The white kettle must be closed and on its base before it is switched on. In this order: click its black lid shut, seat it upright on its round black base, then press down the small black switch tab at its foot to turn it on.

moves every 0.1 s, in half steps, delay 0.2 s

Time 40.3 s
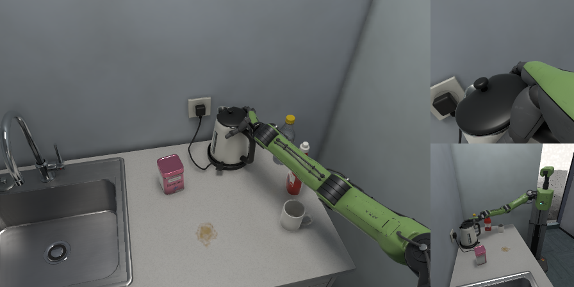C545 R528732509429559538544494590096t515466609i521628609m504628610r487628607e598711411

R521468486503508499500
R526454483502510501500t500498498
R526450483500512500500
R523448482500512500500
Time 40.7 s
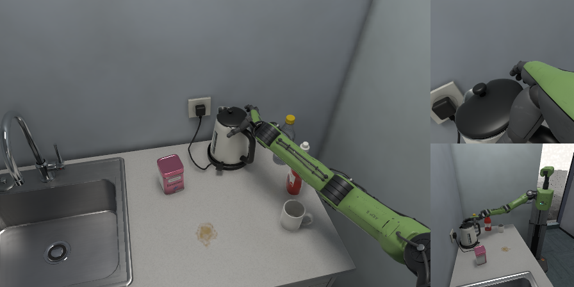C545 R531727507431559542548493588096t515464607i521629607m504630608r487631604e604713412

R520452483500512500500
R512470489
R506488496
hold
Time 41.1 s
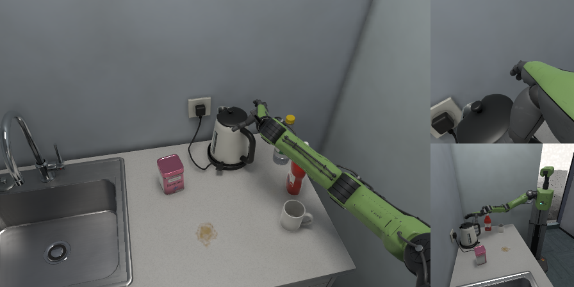C545 R536718504435559547554493584096t515464606i521630607m504630608r487631604e608711414

hold
R498500499
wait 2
R498498499
hold
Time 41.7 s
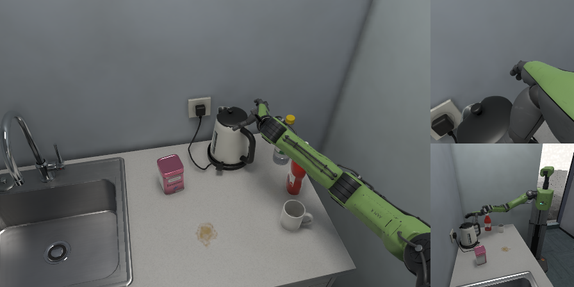C545 R536718504435559547554493584096t515464606i521630607m504630608r487631604e608711414

hold
hold
Rt505503502i501501499
Rt533524510i502505497m500505500r500501500
Rt559556505i504507496m500512500r499504499
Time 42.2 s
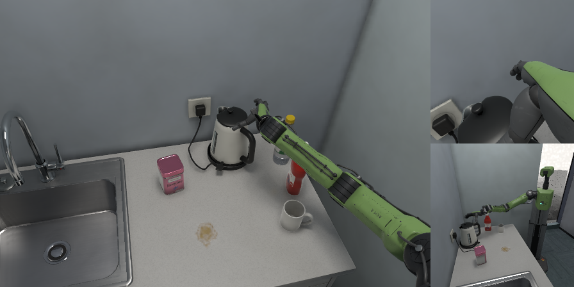C545 R536718504435559547554493584096t516464607i521630607m504630608r487631604e608711414

Rt563588487i504509494m501517498r497507498
Rt531603465i504509492m501518493r496511495
Rt491590459m501510495r497507497
Rt471556474
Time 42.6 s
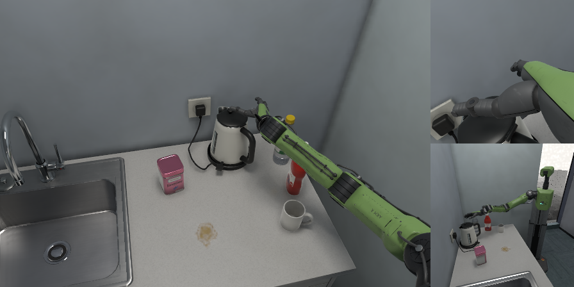C545 R536718504435559547554493584082t587547600i525640600m504649605r484639601e608711414

Rt482520492i499498503m500499502r499500500
Rt488498507i494478520m499480515r500491508
Rt490481513i490445531m499427520r502455520
Rt480467513i491418524m501398487r505411502
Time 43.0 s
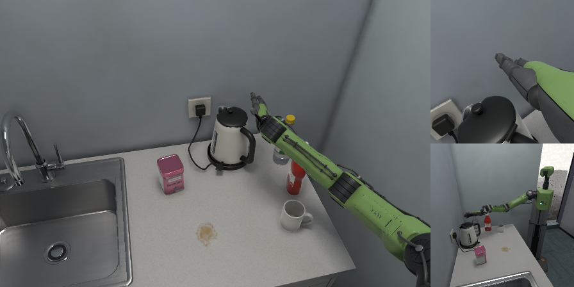C545 R536718504435559547554493584029t563599576i525638603m504649607r483641601e608711414

Rt470457504i497427509m502416458r506410464
Rt471462494i501455498m503460453r505443451
Ri502480496
Rt489486497i500495499m500499492r501498489
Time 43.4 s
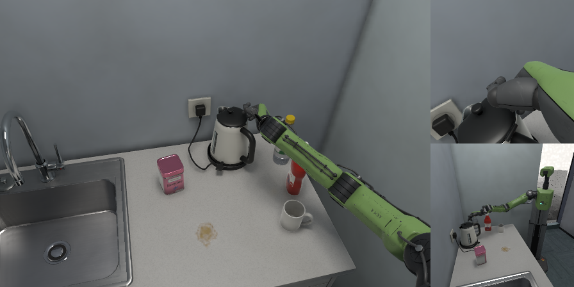C545 R536718504435559547554493584000t533558586i517554626m506545583r489542581e608711414

R500500500t494496497i500498499r501500494
R499496491498502499500t497498498i500498499r500500495
R493486477496504501500
R485480457491506501500
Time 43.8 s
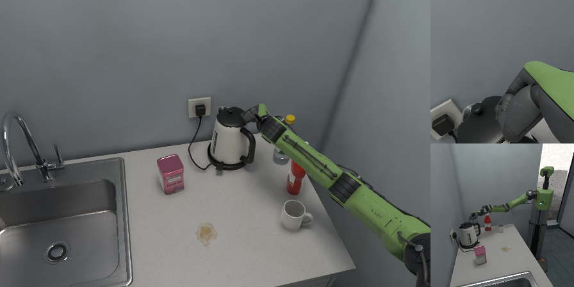C545 R536717504435560547554493584000t522545582i517549625m506544575r490540568e608711414

R478486438484510503500t500500499
R469506427476512503500
R459532426470510503500
R453558436467508504500
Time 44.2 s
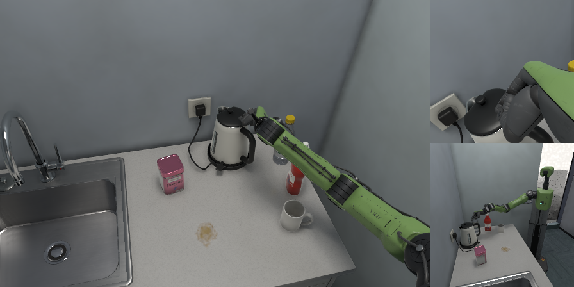C545 R532716492437563544560503580000t521544580i517548624m506544575r490540566e604713412

R452576453470506503500
R456590469473504504500
R459598483480502504500
R466602495484502505500
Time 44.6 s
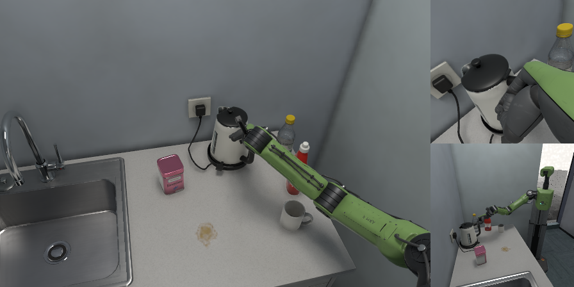C545 R524728482437570534563519575000t521544580i517548624m506544575r490540566e597716408

R473604504484502505500
R480596508486504504500
R489584509487504502500
R495566509491502503500
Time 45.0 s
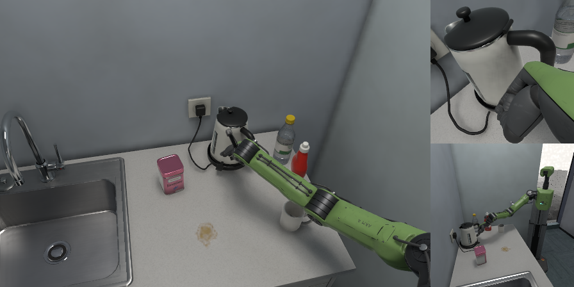C545 R517751481435572526563532571000t521544580i517548624m506544575r490540566e588718402

R502550507
R505534504
R504516501
hold
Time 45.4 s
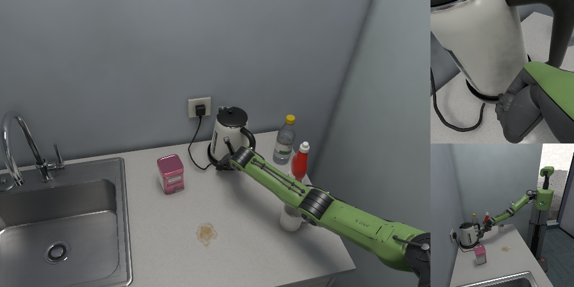C545 R516763483434572523563536569000t521544580i517548624m506544575r490540566e584716401

hold
hold
R499504502500500500500
R499508502501500503500
R499512502
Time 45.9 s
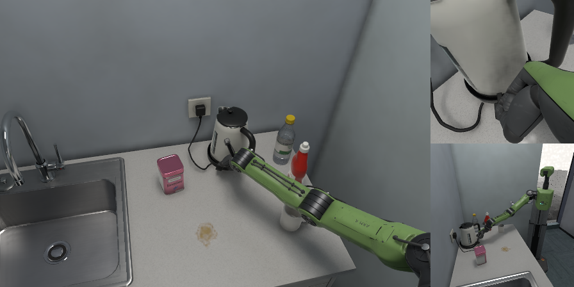C545 R516763483434572523563536569000t521544580i517548624m506544575r490540566e584716401

R500512500
R500512500
R498510499500498500500
R500512500
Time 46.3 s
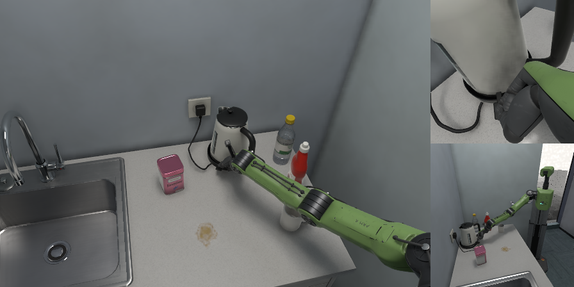C545 R516766483433571523563536569000t521544580i517548624m506544575r490540566e584716401

R500510500501500503500
R501512498i499503501
R501512498
R500512500i500499500
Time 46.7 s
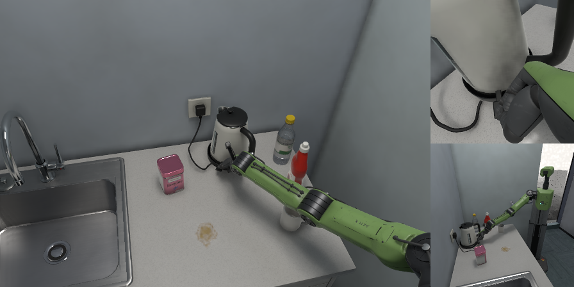C545 R516768483432570523562537569000t521544580i517548624m506544575r490540566e584716401

R500512500500498500500i500498500
R500514500i500501501
R500514500501500503500i500501500
R500516500i499503501
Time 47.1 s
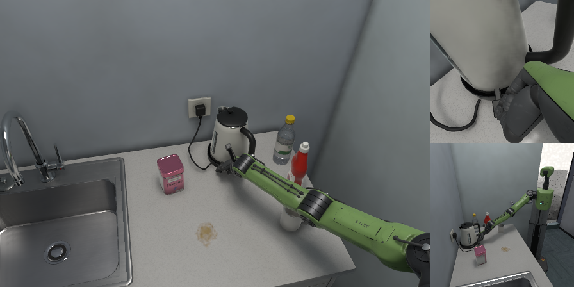C545 R516770483432569523561537570000t521544580i518545624m506544575r490540566e583716400

R500516500i499503501
R500514500
R501512498i499507503
Ri498510504
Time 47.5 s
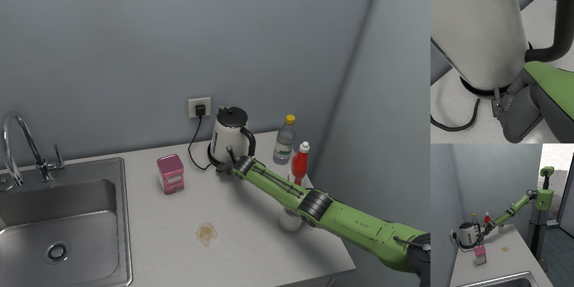C545 R516771483430568523560538570000t521544580i519540621m506544575r490540566e583716400

Ri498511504
R502506501i498510504
R500498500497500495500i498511504
R499486497496502494500i498512504
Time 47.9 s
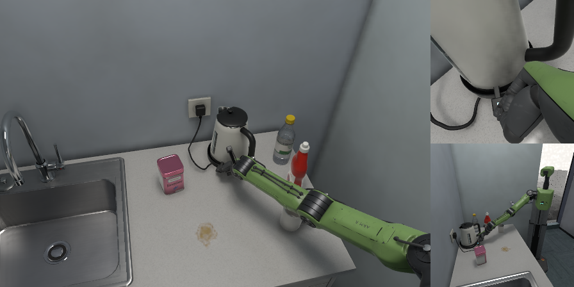C545 R516771483430568523560538570000t521543581i518541622m506544575r490540566e583716400

R493468489492504493500i498513504
R488456479490504492500i498512503
R481448468486504491500i499503501
R480450460484504491500i500497499
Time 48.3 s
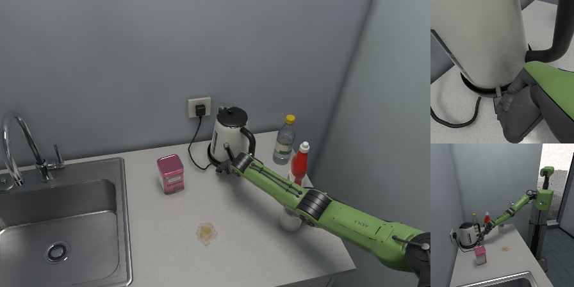C545 R514766481434572521563538567000t521544580i516553626m506544575r490540566e582715400

R478450457482504492500i501495499
R481454456482504492500
R482458458484502493500
R487464462485502493500
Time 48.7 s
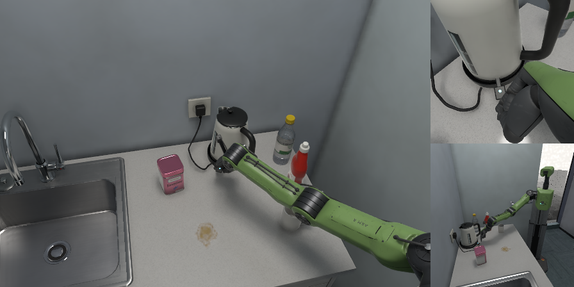C545 R511756472439578514568542560000t521544580i517549625m506544575r490540566e577711399

R491470470487500494500
R492478479491500495500
R495490488
hold
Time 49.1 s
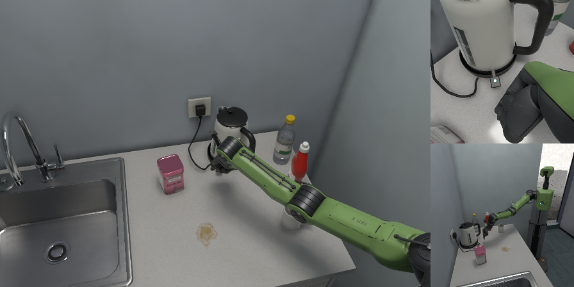C545 R509750465443582508570544556000t521544580i518547624m506544575r490540566e574708398

hold
hold
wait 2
Rt500500502i499504501
Rt499499517i499518504m500500511r500499505
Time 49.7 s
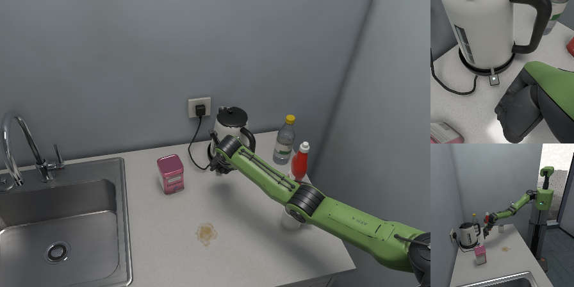C545 R508750465443582507570544556000t521544580i518547624m506544575r490540566e574708398

Rt496482538i499537504m499510531r500502526
Rt494454541i500548501m498539547r498529551
Rt495449527i503543498m498559539r497557550
Rt497460507i503526496m499553519r497559530
Rt499481498i504515496m500526503r500543506
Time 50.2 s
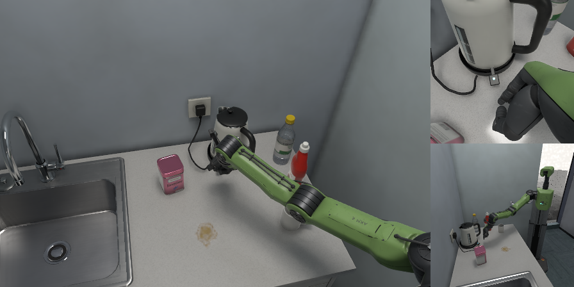C545 R508750465443582507570544556041t517518622i517584629m504563616r488550606e574708398

Rm500510499r501517498
Rr501509498
Rt500499500
hold
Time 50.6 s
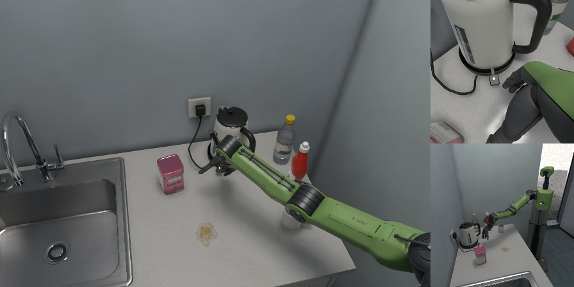C545 R508750465443582507570544556096t515489623i521605624m504604625r488604622e574708398

hold
hold
hold
hold
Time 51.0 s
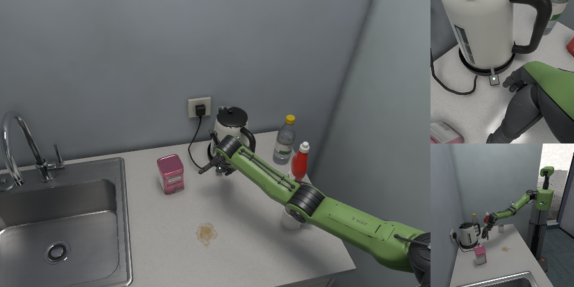C545 R508750465443582507570544556096t515488623i521605624m504606625r488607621e574708398

hold
hold
hold
hold
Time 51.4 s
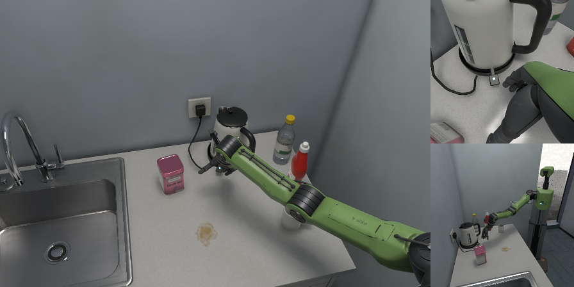C545 R508750465443582507570544556096t515488623i521605624m504606625r488607621e574708398

done
